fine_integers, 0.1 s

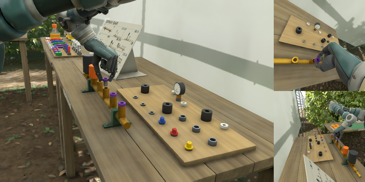R 405 -75 123, -1 0 -100, 86 -51 -1, 9, tips 15 28 124, 15 60 125, 7 45 63, -10 43 56, -22 41 51. Base. Camera 95 -815 369, 48 81 -34, 87 -49 4
40531,-7515,12269,-27253,-15589,115,947,1520,2829,12426,1549,6043,12541,671,4510,6300,-1045,4309,5570,-2196,4145,5092,0,0,0

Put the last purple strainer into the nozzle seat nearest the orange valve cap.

40548,-7533,12289,-27291,-15619,109,0,1595,3781,12142,1726,5230,12323,668,4510,6288,-1068,4343,5543,-2133,4075,5108,7,-4,1
